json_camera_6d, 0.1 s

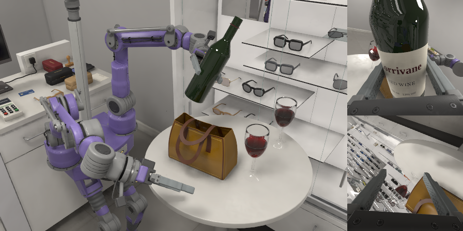R 25 197 855, 89 36 27, -35 16 92, 80. L 116 -130 1041, 8 61 -79, -89 -31 -34, 71. Camera 1803, -3 -85 -53
{"right": {"position": [0.025, 0.197, 0.855], "rotation": [-0.289, 0.919, -0.270, -0.347, 0.162, 0.924], "gripper": 0.080}, "left": {"position": [0.116, -0.130, 1.041], "rotation": [0.452, -0.730, -0.512, -0.888, -0.315, -0.335], "gripper": 0.071}}

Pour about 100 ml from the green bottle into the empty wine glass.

{"right": {"position": [0.024, 0.196, 0.855], "rotation": [-0.289, 0.918, -0.270, -0.347, 0.163, 0.924], "gripper": 0.080}, "left": {"position": [0.116, -0.112, 1.086], "rotation": [0.318, -0.765, -0.560, -0.943, -0.193, -0.271], "gripper": 0.061}}
